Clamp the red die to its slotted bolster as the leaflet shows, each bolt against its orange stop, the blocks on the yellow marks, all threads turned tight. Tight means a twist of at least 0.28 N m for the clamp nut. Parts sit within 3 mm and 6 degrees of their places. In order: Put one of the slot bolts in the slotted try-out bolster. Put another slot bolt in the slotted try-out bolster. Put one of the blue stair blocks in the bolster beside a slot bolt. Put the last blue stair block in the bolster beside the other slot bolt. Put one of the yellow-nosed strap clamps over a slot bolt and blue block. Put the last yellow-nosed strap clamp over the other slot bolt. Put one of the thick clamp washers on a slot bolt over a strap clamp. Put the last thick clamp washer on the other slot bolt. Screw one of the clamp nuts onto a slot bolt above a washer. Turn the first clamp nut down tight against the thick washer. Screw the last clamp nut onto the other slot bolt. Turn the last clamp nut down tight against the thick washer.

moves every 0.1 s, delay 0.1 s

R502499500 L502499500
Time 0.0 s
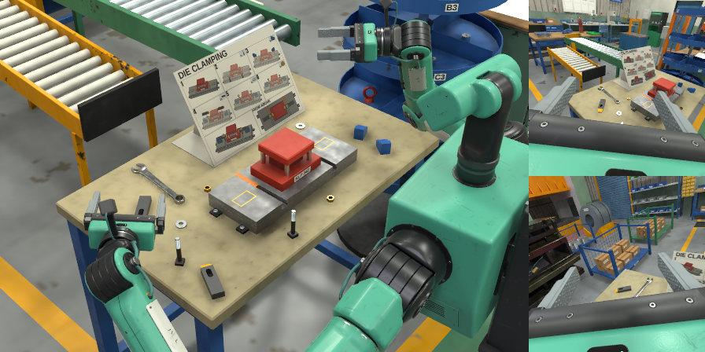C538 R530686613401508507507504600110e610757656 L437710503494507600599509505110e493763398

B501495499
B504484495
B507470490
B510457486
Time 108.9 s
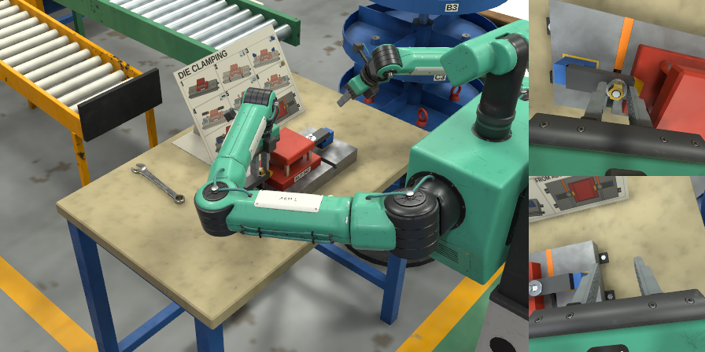C538 R559775695458582539569500572048e672743694 L496787622501600500547500588029e478741531

L500499498500446500500
L500499499500446500500
L500499499500447500500
L500499499500453500500
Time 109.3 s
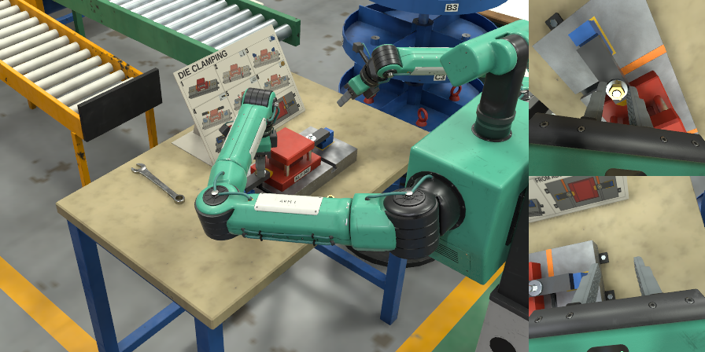C538 R559775695458582539569500572048e672743694 L496786622500600500459500591029e478744531

L501500498500461500500
L501499498500478500500
L501499499500492500500
hold
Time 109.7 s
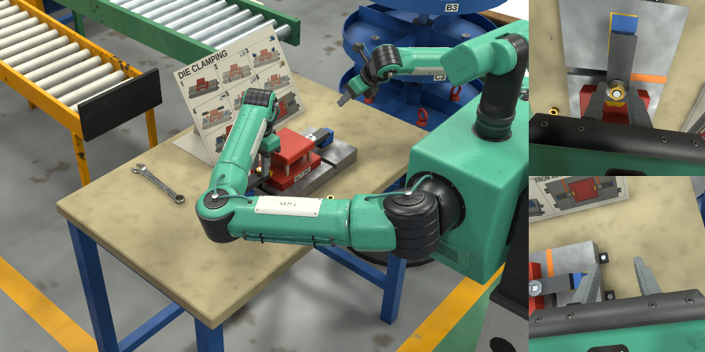C538 R559775695458582539569500572048e672743694 L496787622500600500428500570029e479745531

L500499499500500500471
hold
hold
hold
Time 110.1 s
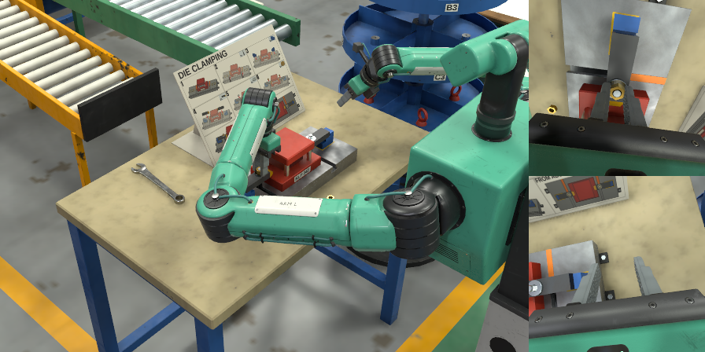C538 R559775695458582539569500572048e672743694 L496787622500600500428500570018e479745531

L500499499500504500500
L500499499500523500500
L500499499500544500500
L500499498500553501500
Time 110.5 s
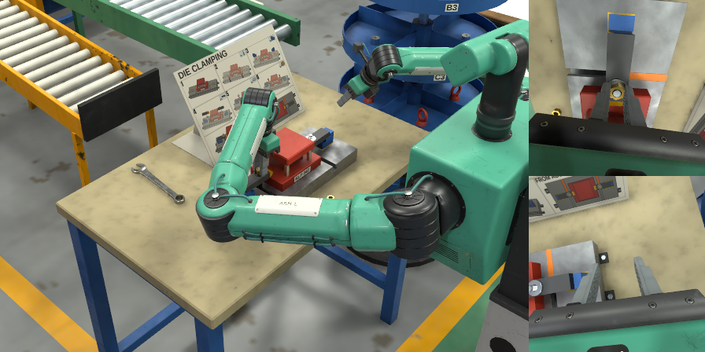C538 R559775695458582539569500572048e672743694 L496787622501600499456501590018e479744532

L500499498501554501500
L500499499501554500500
L500499499500554500500
L500499499500554500500
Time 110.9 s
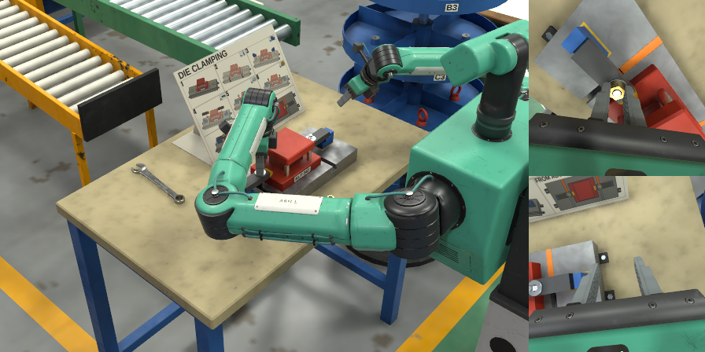C538 R559775695458582539569500572048e672743694 L496787622501600499536500593018e478742531

L500499499501554500500
L500499499501554500500
L500499499501554501500
L500499499501554500500
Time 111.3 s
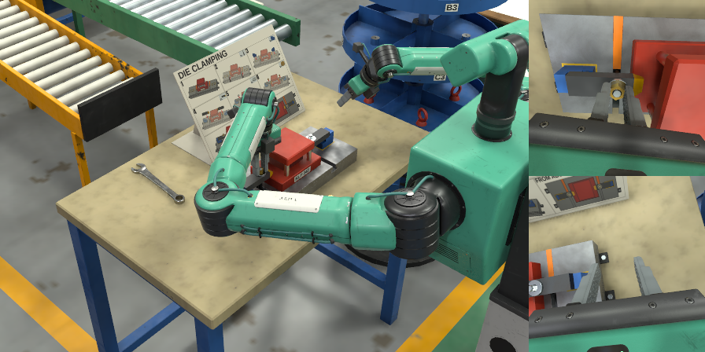C538 R559775695458582539569500572048e672743694 L496787622501600499589500546018e478740531

L500499499501554500500
L500499499501554500500
L501499500500554500500
L501499500500554500500
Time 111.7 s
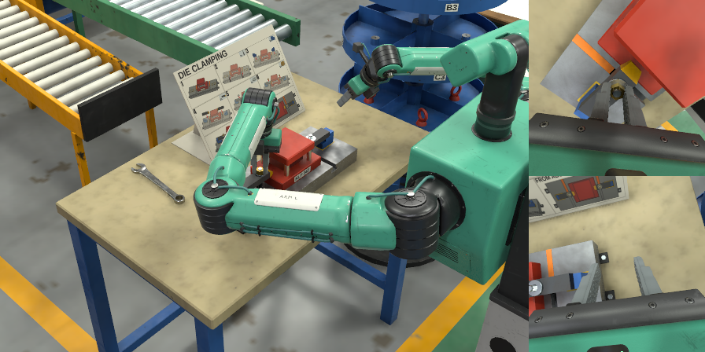C538 R559775695458582539569500572048e672743694 L496787622500600499594499467018e478738531

L501499499501555500500
L501499499501555500500
L501499499500554500500
L501499499500554499500
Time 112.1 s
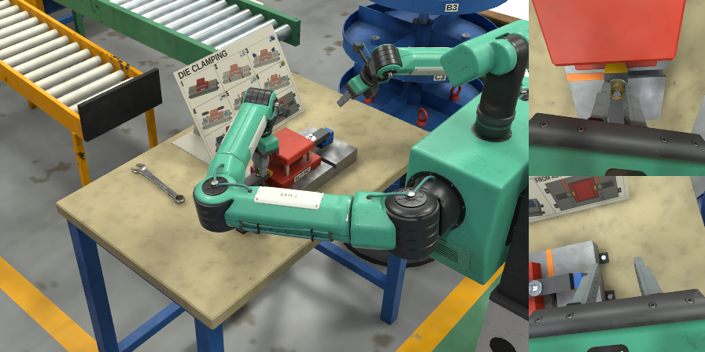C538 R559775695458582539569500572048e672743694 L496787622500600499530499405018e477736531

L501499499500554499500
L501499499500554500500
L501499499500554500500
L501499499500548500500
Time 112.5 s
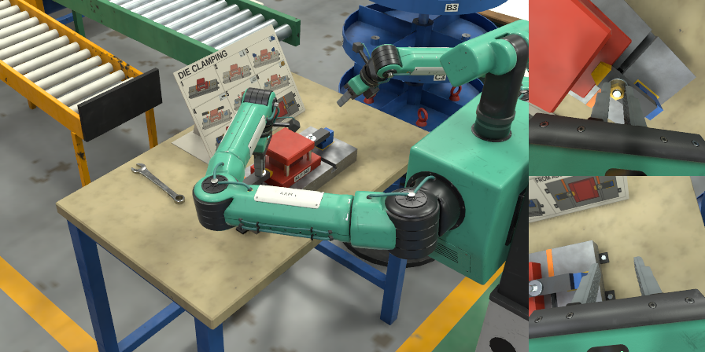C538 R559775695458582539569500572048e672743694 L496787622500600500460500408018e477735531

L501499499500539500500
L501499499500523500500
hold
hold
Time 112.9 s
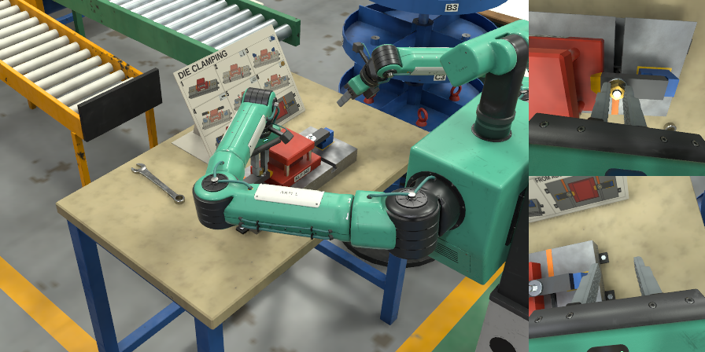C538 R559775695458582539569500572048e672743694 L496787622500600500423500436018e477735531

hold
L501499499500508500500
L501499499500515500500
L501499499500511500500
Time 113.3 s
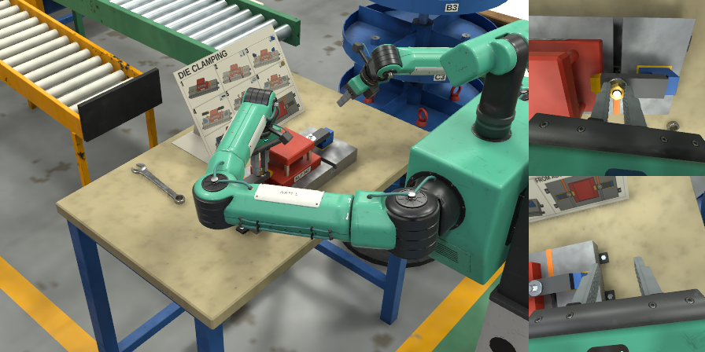C538 R559775695458582539569500572048e672743694 L496787622500600500418500443018e477735531

hold
hold
L501499499500508500500
L501499499500515500500
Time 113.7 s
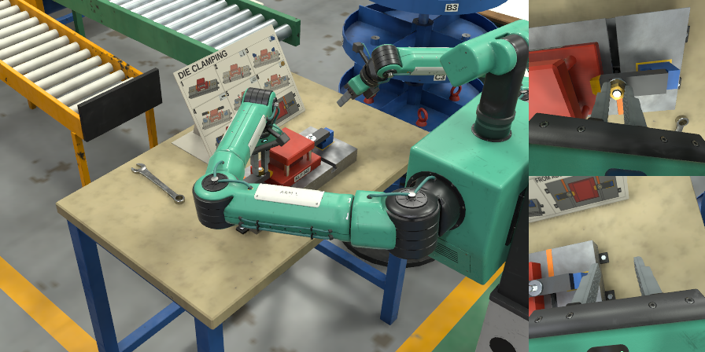C538 R559775695458582539569500572048e672743694 L496787622500600500413500451018e477735531

L501499499500511500500
hold
hold
L501499499500508500500
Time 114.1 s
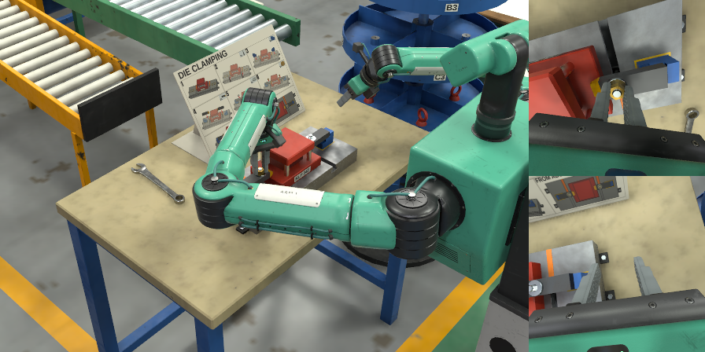C538 R559775695458582539569500572048e672743694 L496787622500600500409500460018e477735531

L501499499500515500500
L501499499500512500500
hold
hold
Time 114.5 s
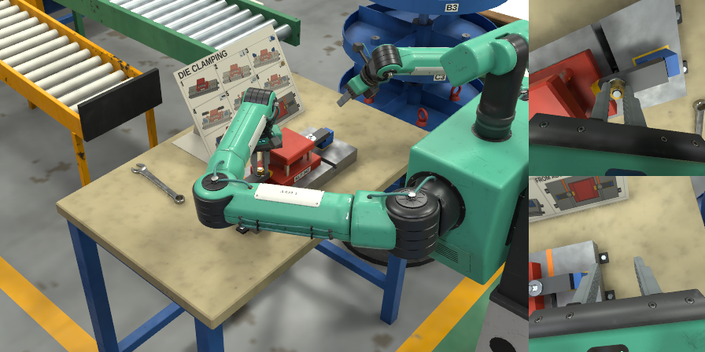C538 R559775695458582539569500572048e672743694 L496787622500600500404500473018e477734531

L500499499500508500500
L500499499500515500500
L501499499500511500500
hold
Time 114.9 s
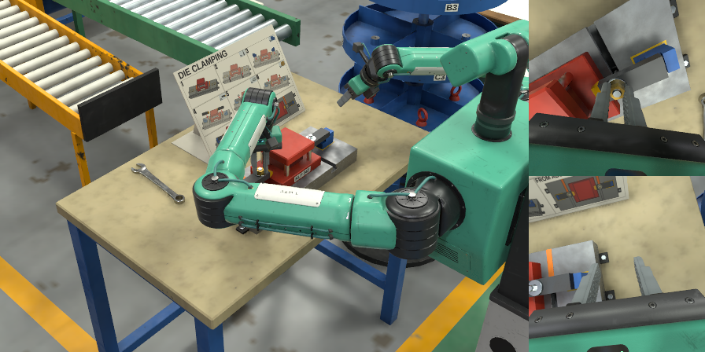C538 R559775695458582539569500572048e672743694 L496787622500600500401500486018e477734531

hold
hold
L501499499500508500500
L500499499500515500500
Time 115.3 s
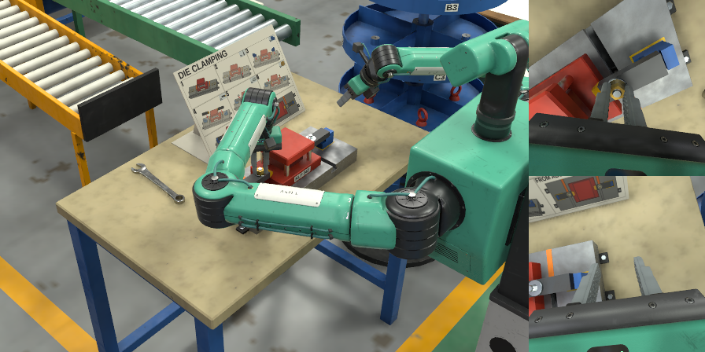C538 R559775695458582539569500572048e672743694 L496787622500600500400500494018e477734531

L500499499500511500500
hold
hold
L500499499500501500511
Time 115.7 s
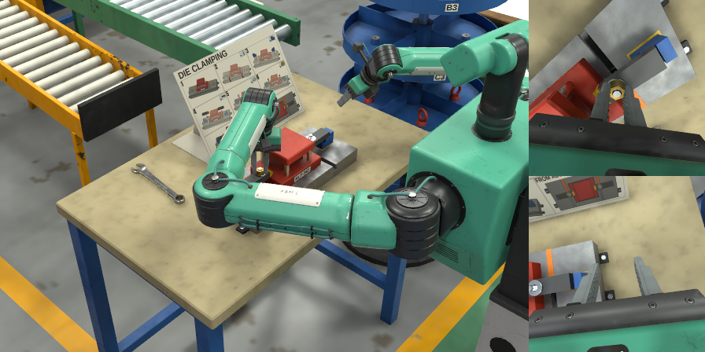C538 R559775695458582539569500572048e672743694 L496787622500600500400500500018e477734531

hold
hold
L501499498
L501499498500497500500
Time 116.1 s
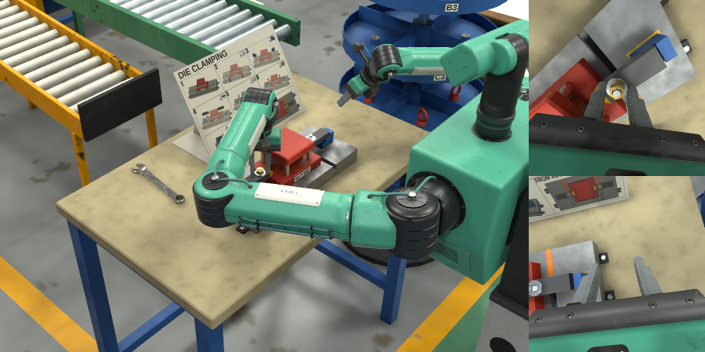C538 R559775695458582539569500572048e672743694 L496787622500600500400500501029e477734531

L500499498500480501500
L500499499500461501500e500498501
L501499499500453500500
L500499499501452500500
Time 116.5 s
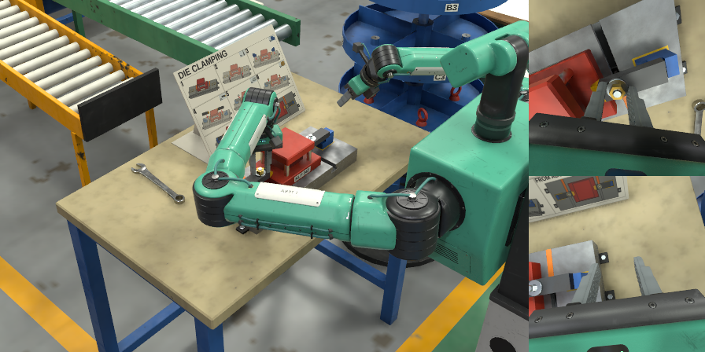C538 R559775695458582539569500572048e672744694 L496787622500600499411499454029e477734531

L500499499501452500500
L500499498500452500500
L500499499500451500500
L500499499500451500500
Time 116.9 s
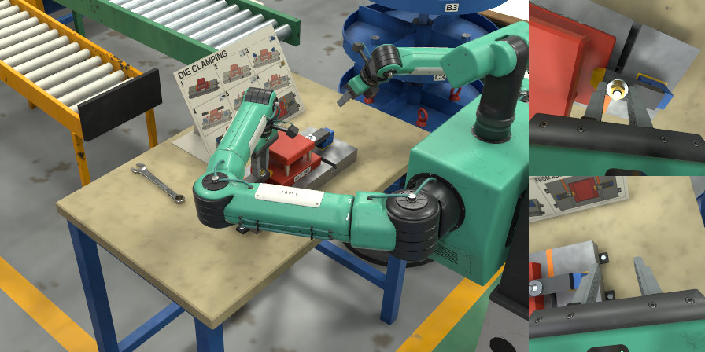C538 R559775695458582539569500572048e672744694 L496786622500600499465499406029e477735531

L501500498500452500500
L501500498500453500500
L500499499501458500500
L500499499501466500500
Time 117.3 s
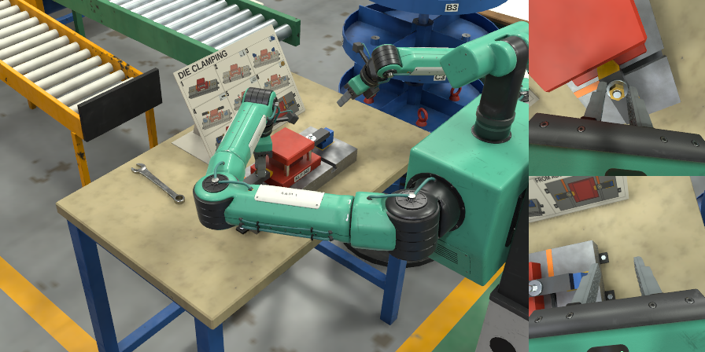C538 R559775695458582539569500572048e672744694 L496787622500600499533499406029e477736531

L501499499500480500500
L501499499500493500500
hold
L500499498500500500471
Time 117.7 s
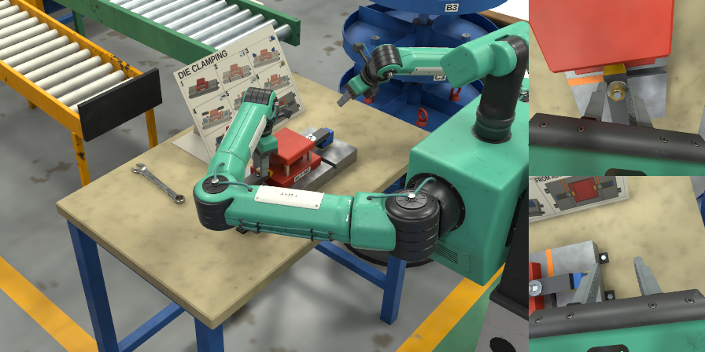C538 R559775695458582539569500572048e672744694 L496787622500600499549499413029e477736531

hold
hold
hold
L500499499500502500500
L500499499500508500500
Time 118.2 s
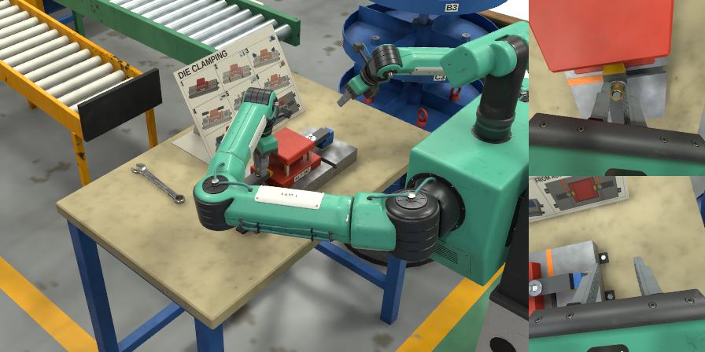C538 R559775695458582539569500572048e672744694 L496787622500600499547499412018e477736531

L500499499500513500500
L500499499500510500500
hold
L500499499500501500500
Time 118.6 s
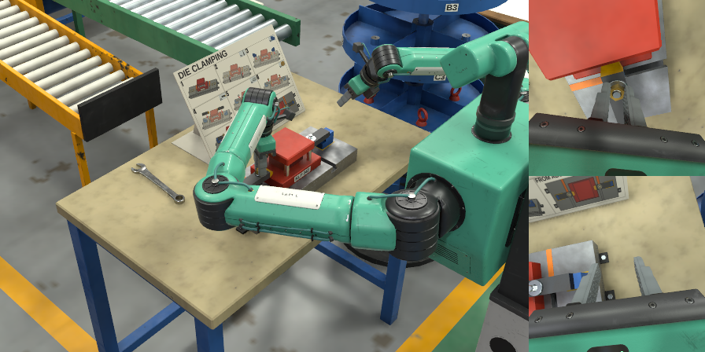C538 R559775695458582539569500572048e672744694 L496787622500600499537499407018e477736531

hold
L500499499500502500500
L500499499500508500500
L500499499500514500500
